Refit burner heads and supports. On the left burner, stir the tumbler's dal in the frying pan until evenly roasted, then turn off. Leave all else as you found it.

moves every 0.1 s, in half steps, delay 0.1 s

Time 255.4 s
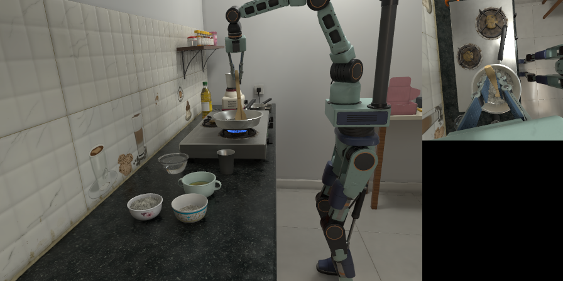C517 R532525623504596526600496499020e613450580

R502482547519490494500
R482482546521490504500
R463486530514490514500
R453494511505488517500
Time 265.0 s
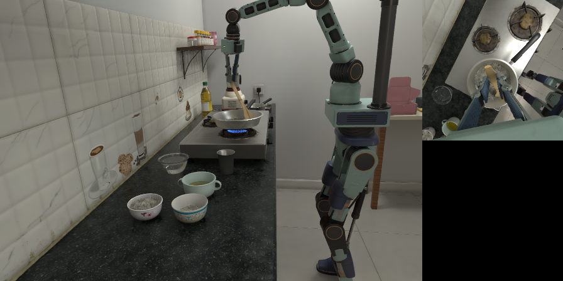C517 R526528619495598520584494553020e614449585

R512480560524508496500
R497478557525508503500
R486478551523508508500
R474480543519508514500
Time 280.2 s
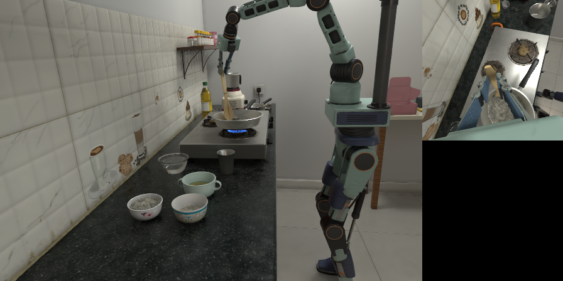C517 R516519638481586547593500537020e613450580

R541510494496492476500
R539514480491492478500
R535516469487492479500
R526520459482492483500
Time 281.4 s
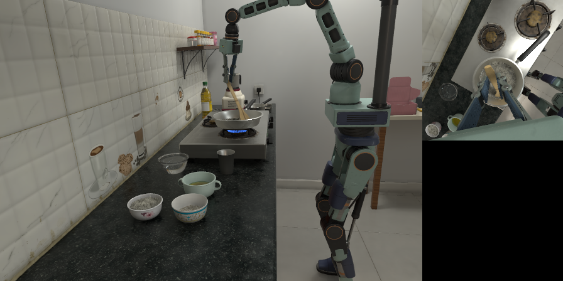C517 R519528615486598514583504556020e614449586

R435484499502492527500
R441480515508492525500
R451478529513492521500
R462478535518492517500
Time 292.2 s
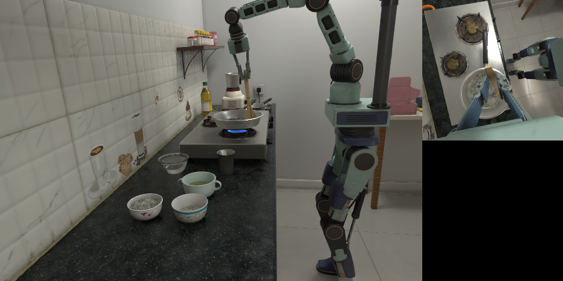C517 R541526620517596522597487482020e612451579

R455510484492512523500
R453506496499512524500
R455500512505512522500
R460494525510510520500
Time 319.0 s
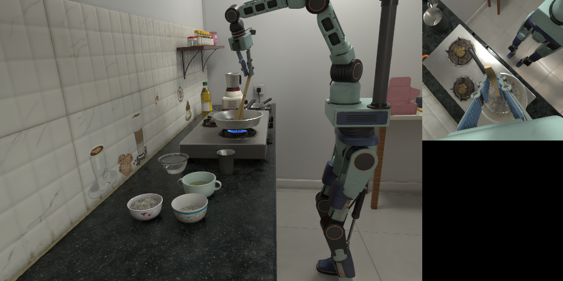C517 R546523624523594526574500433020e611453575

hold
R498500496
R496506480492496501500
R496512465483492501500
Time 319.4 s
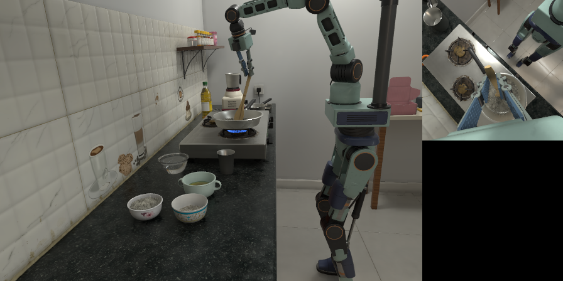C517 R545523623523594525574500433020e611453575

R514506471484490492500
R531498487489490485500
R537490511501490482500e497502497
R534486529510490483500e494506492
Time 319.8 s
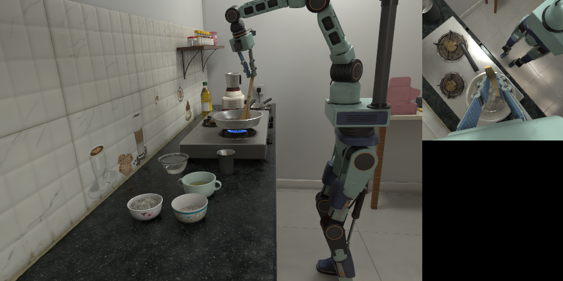C517 R549524618528594518579488439020e612452576

R520484544516490487500
R507484549519488492500
R492486553519488499500
R478490548519490505500
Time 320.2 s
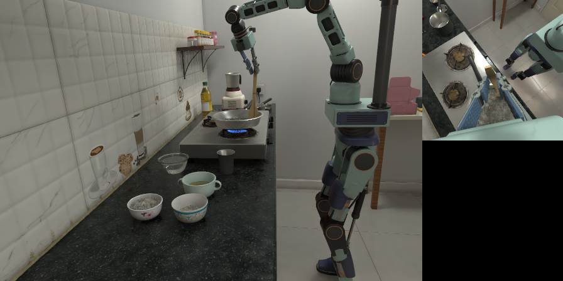C517 R553520628533589532582489444020e611452575

R464494543518488512500
R454498536514488518500
R449502523508488520500
R447506513504488520500e500500496
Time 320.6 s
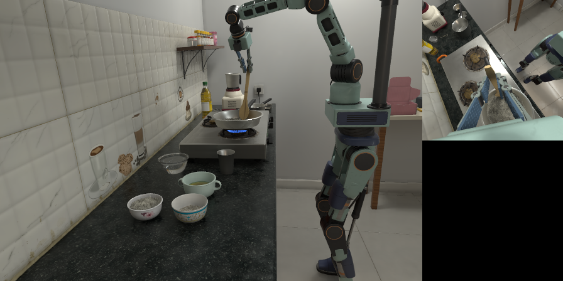C517 R545519637522587544587503451020e611453575

R444508499499488520500
R445512488495488519500
R450514479489488520500
R457516470483488518500
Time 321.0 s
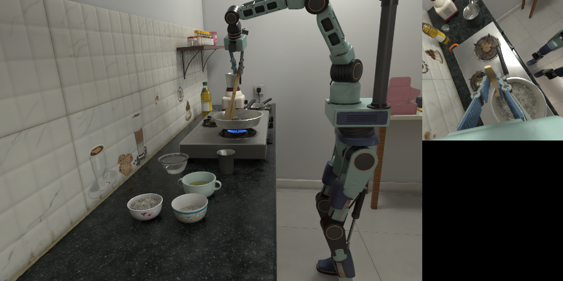C517 R533522636506590544590515458020e611453575

R468518459481490512500
R476520452479488506500
R490518450478488500500
R506516450479488496500
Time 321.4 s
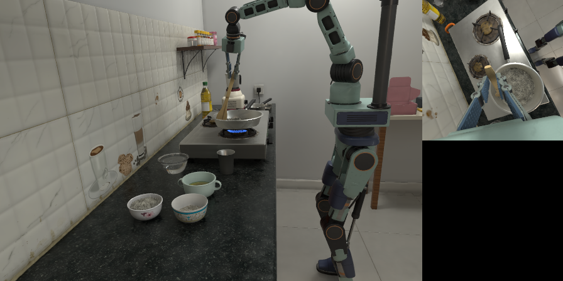C517 R526525627496595531592516464020e612451578

R520514455480488489500
R531510464482490483500
R540504475488490481500e498502501
R547498489494488479500
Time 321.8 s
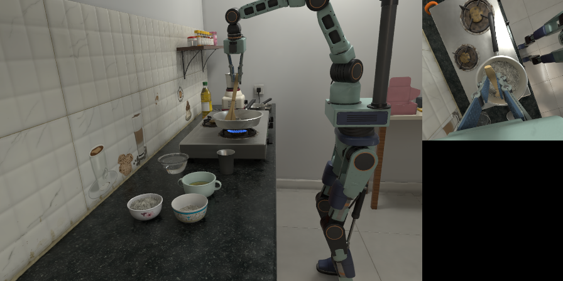C517 R531528618503598517595503470020e613450580

R546492503500488478500
R544488519506488478500
R537484532511490480500
R528482542517490482500
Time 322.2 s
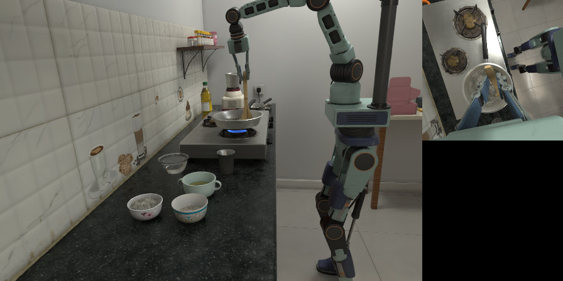C517 R541526620516597520597488479020e613450580

R514482550520488490500
R502482553522488495500
R488482550522490502500
R474484547520490507500
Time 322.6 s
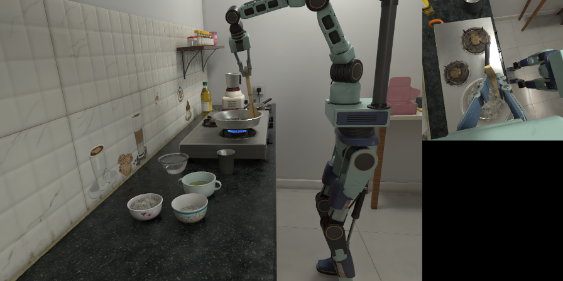C517 R543522630520591535598485485020e613450580

R461488537515488511500
R453490528511488517500e499502492
R446496511505490522500
R443500497500488522500
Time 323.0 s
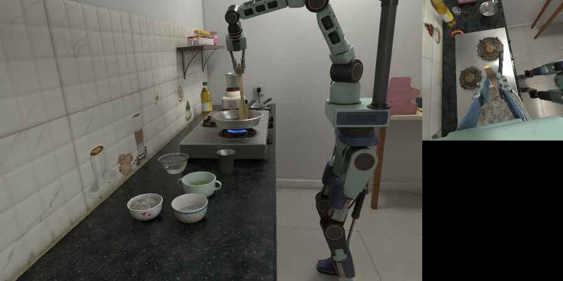C517 R535520638508589546600495491020e612451579

R446506483493488520500
R454510471487490516500
R466514460481490512500
R481516454481488506500
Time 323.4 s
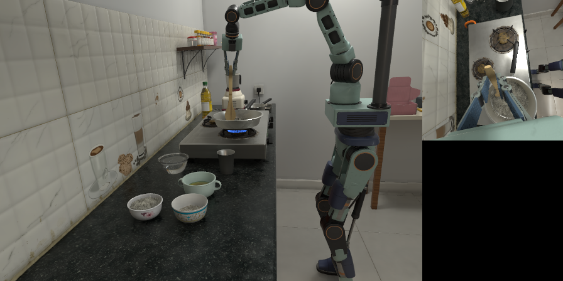C517 R524521633493591540600508499020e612451580

R503516455481488497500
R521514461482490488500
R533506486492490481500
R532496511503490481500
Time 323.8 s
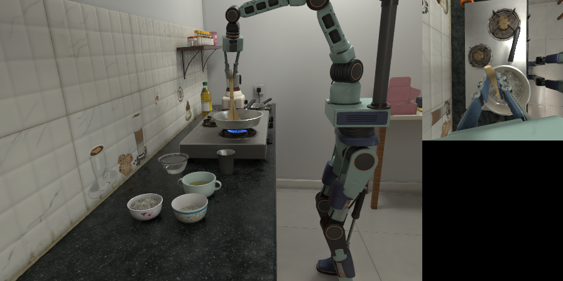C517 R525525625494596527600504507020e614449582

R508490525510490494500
R482488529513492505500
R480492519
R492496506503498503500
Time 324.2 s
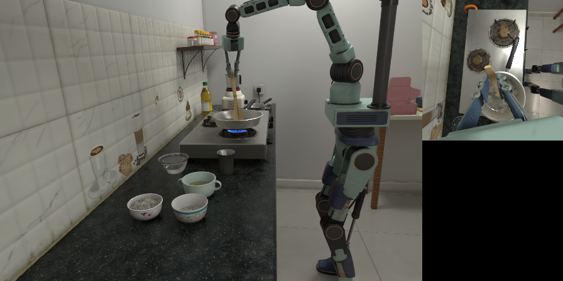C517 R526523630495594534599500513020e613449583

hold
hold
hold
hold
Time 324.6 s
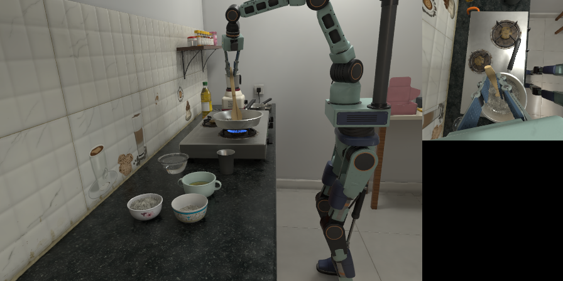C517 R525522630494594535599501514020e613449583

hold
hold
hold
R508508484493496494500
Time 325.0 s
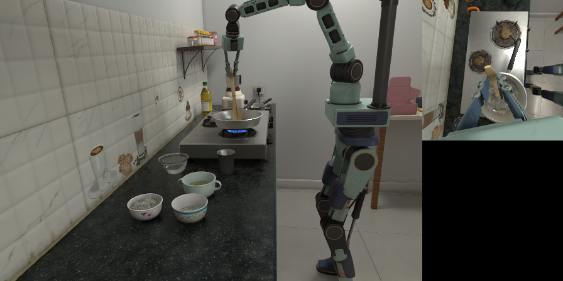C517 R525522630494594534599501514020e613449583

R513516464485492491500
R493518457483492501500
R468516459483492511500e498500501
R449506476490490519500
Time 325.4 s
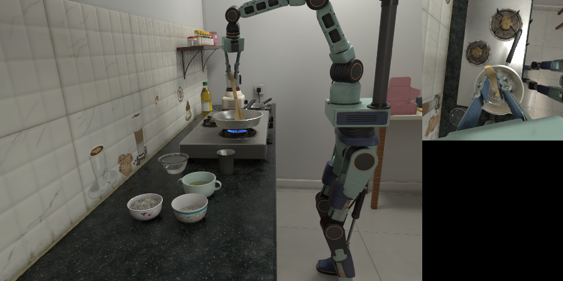C517 R525526623494597525598501519020e614449584

R441498494498490522500
R446490516507492523500
R455484532515492520500
R469478541520492511500
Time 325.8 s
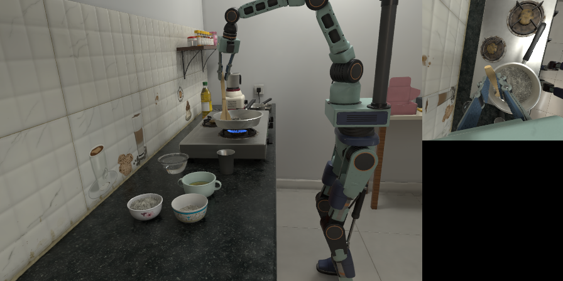C517 R513525623478594525595516525020e613449584

R484478545524492505500
R497482546523492499500
R509484544523492493500
R520488539521492487500
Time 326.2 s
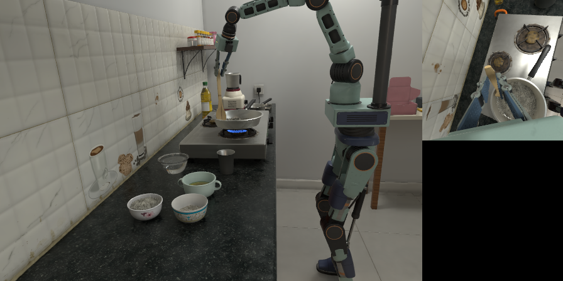C517 R511520632474588539593513534020e613450583

R528492532517492484500
R535498518511494480500e498504490
R540502507505494476500
R539508495499492477500
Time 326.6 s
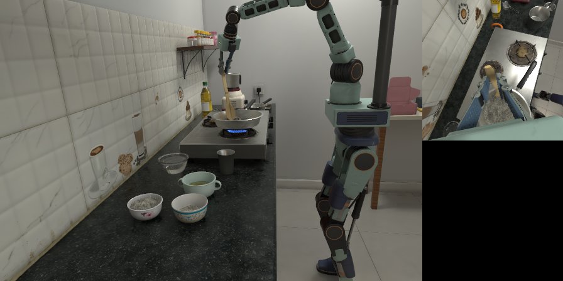C517 R517519638483587547592497540020e613450582

R540512486495492476500
R537516474489492479500
R530520462484494483500
R522522454479494487500
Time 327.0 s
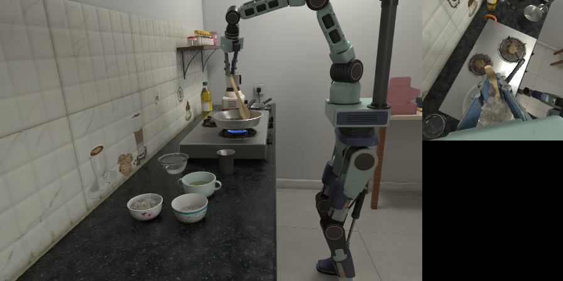C517 R525522634494591542587484546020e613450582

R513522447475492491500
R499520444473492498500
R485518441476494504500
R469512446479494511500
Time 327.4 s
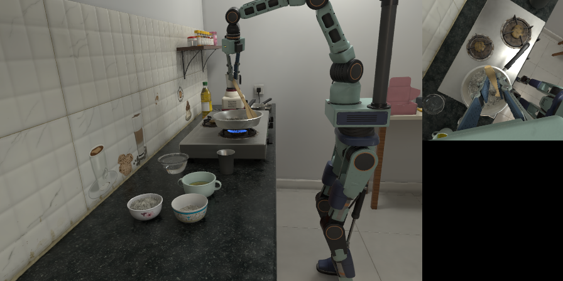C517 R526527623497597525584489553020e614449585

R455506454481492516500
R445498466485492521500e502498504
R440492479491492525500e502498499
R437486493498492527500
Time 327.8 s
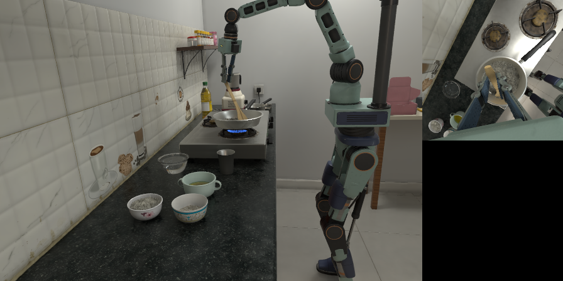C517 R517528614483598512581506558020e613449586

R439480510506492526500
R448478526512492523500
R457476533516492519500
R473478539521492513500
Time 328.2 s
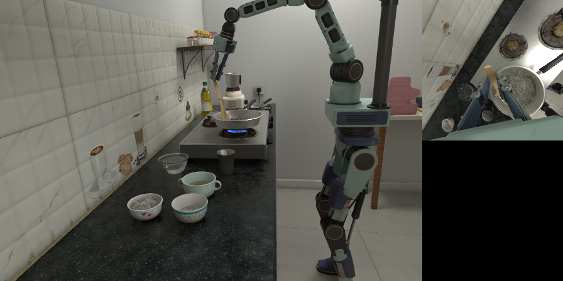C517 R504524616466593516575517564020e613449587

R484480541523492508500
R500486541523492499500
R513492538522492491500
R525500529517492484500
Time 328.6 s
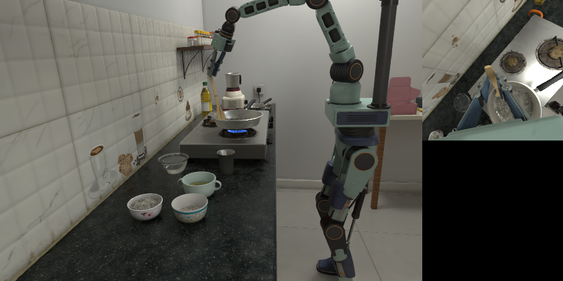C517 R502520625462588528571508570020e614449586

R534504519512492482500
R541508505504492479500
R544512491497492477500
R540518475491492478500e497502499
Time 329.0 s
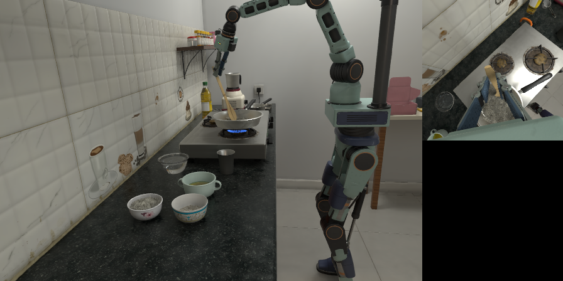C517 R510521628472590532566493575020e614448586

R529520460484492483500
R509516449480492493500
R489510446479492502500
R468500459485492511500
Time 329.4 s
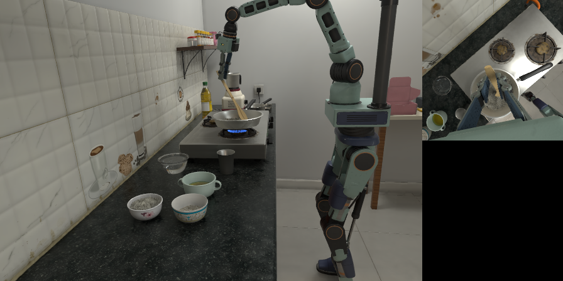C517 R514525619479596520560497580020e614448587

R453490480492492518500
R468486507503490514500
R491488525513490505500
R499494520511494500500
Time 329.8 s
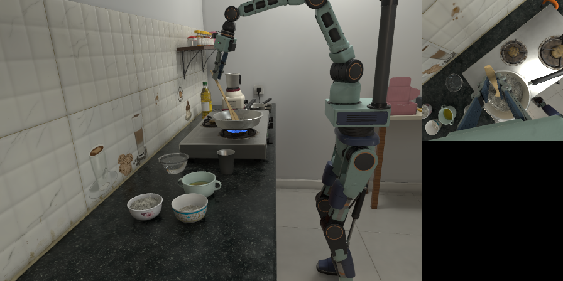C517 R507523617469594516555503584020e614448588

hold
hold
hold
hold
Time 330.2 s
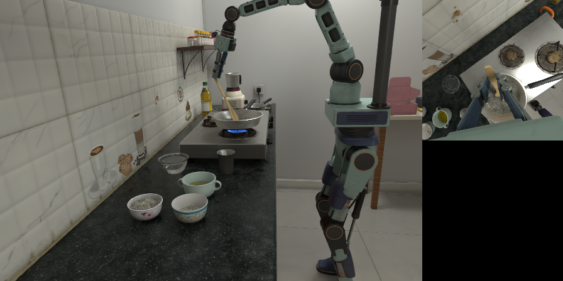C517 R507522618469593519553500585020e614448588

hold
hold
hold
R484494502499504509500
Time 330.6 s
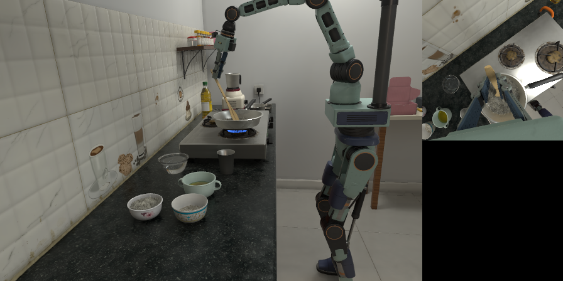C517 R507522618469593519553500585020e614448588

R468490502497508514500
R475496486490510513500
R490506470481510508500
R512514461480508498500
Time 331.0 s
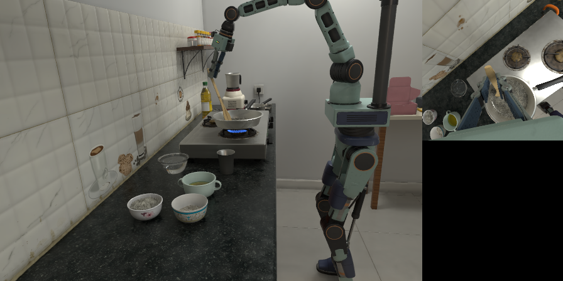C517 R502522616463592516558509581020e614448588

R531520464480508489500
R545524473485508480500e498502494
R555522486492508475500
R559516506501506476500
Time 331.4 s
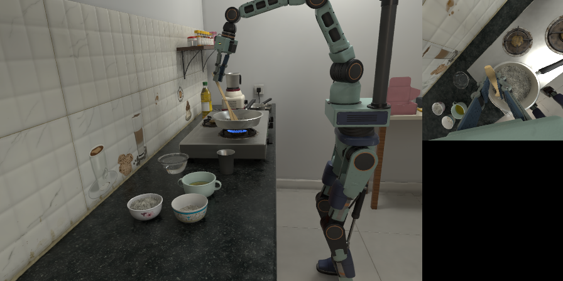C517 R510526610473596506564513576020e614448588

R557510529510506477500
R549502545517508478500
R536496552521508483500
R522490558524508490500
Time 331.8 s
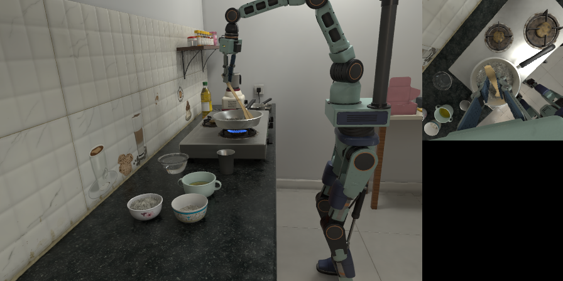C517 R521528617489598516569496572020e614448587

R508484562525508498500
R492480559526508506500
R480478551524508512500
R469478541518508517500e498504486
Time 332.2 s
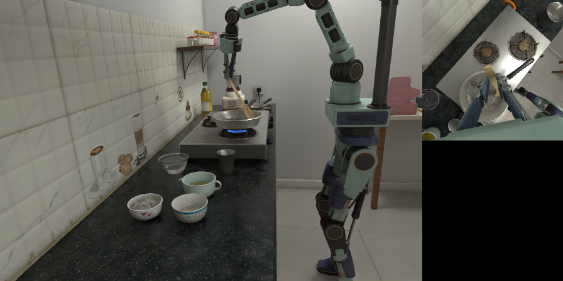C517 R521524629490594534573484566020e613449586

R463480532513506521500
R459482521509506522500
R459486510503508523500
R457492496496508523500
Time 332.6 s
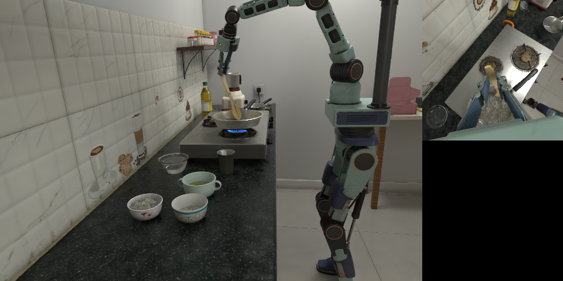C517 R513520635478588542579490561020e613449584

R462496485492508523500
R469500476486508519500
R477504466483508516500
R489510461480506510500
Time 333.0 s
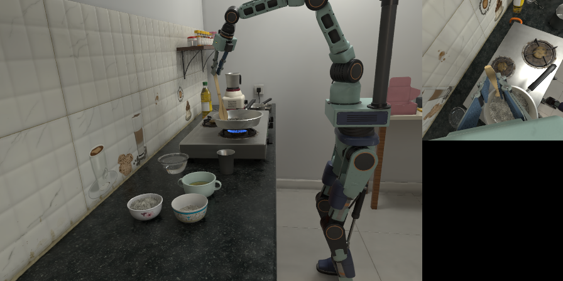C517 R506519632468587537583507555020e613450584

R497514456476506505500
R510518455475508497500
R520520455475508493500
R533522459479508487500
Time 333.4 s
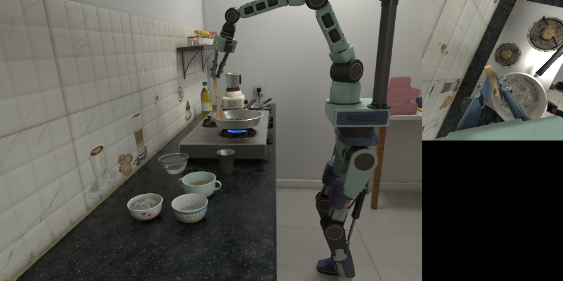C517 R506523622468592524586517549020e613449585

R546522464482508482500
R555520475486506477500e498502496
R561514490494506474500
R561508507502508473500
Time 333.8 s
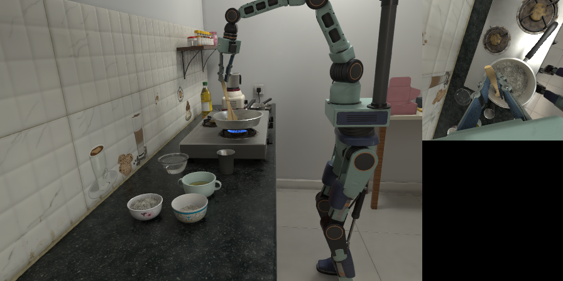C517 R516527616482597514590510542020e614449586

R558500526510508477500
R546492539516508481500
R534484551521508487500
R515478557524508495500
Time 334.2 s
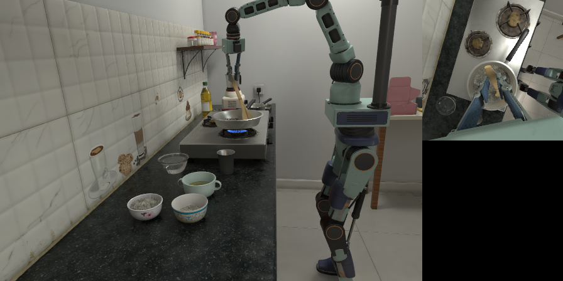C517 R528527622498597523593493537020e614449585

R497476555525508503500
R481476549523510510500
R470482538518508517500
R463488521510508520500
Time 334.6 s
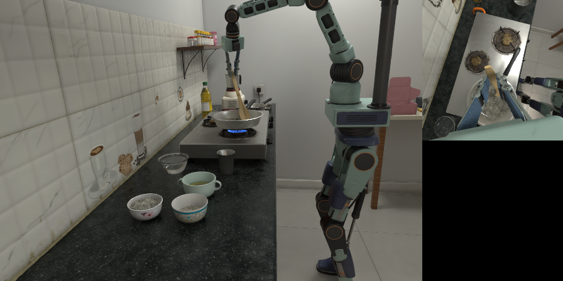C517 R526522633497592539595491529020e613450583

R464494506503508523500e501502491
R468502485493508520500
R477508470486508514500
R497512462483510505500
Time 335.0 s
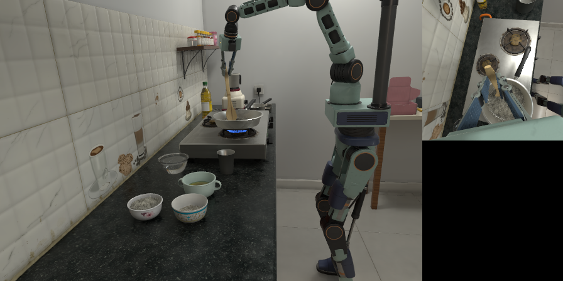C517 R519521633486591539597505523020e613450582

R519514462481510497500
R534506488492510490500
R535496516504508488500
R522496517507506491500
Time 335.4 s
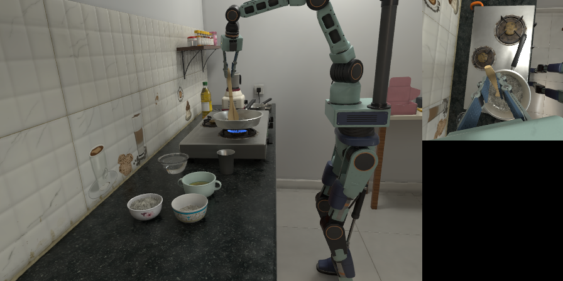C517 R523523628491594532599504515020e614449583

hold
hold
R500498500
hold
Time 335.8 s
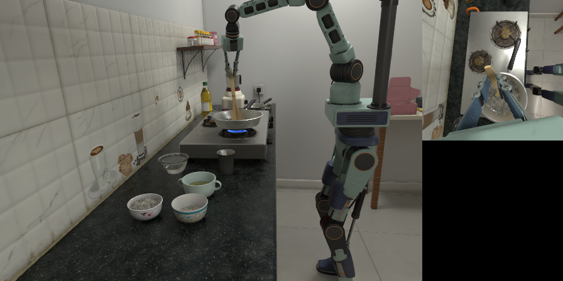C517 R525523630495594535599501513020e613450582

hold
hold
hold
hold
